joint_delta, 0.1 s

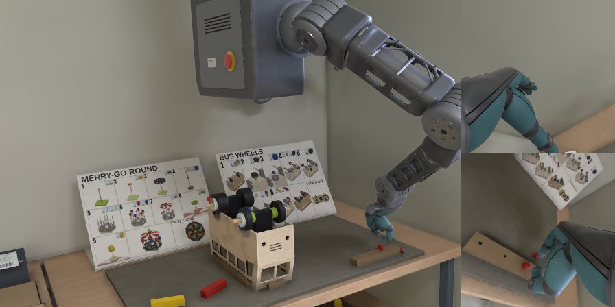R joints 35 50 -95 104 17 -20 4, 338 -121 65, 26 -5 -96, 18 98 0, 10, tips 17 29 106, 18 65 108, 7 43 74, -10 40 66. L joints 49 34 -27 125 40 -115 44, 496 190 552, 0 0 -100, -100 0 0, 96, tips 15 12 123, 21 -106 124, 4 -106 125, -13 -107 122. Torso joints 581. Base. Camera -603 -1075 589, 43 88 -19, 89 -45 -6

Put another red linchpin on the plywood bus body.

R500496499490501505498500t500500500i500500500m500500500r500500500 B500500500
